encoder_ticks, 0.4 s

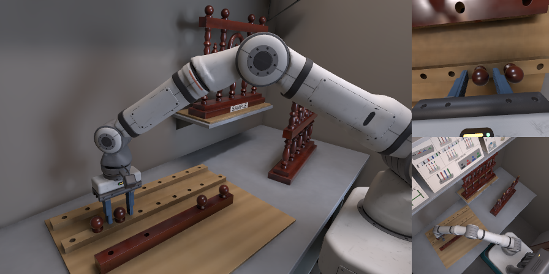R joints -34 59 69 0 52 42, 620 385 45, 0 0 -100, 12 99 0, 47. Torso joints 507. Base. Camera 94 684 494, 59 -72 -36, -76 -65 6
1656,2716,2829,2048,2645,2521,47,507,0,0,2048

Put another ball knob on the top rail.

1656,2716,2830,2049,2644,2521,0,507,0,0,2048
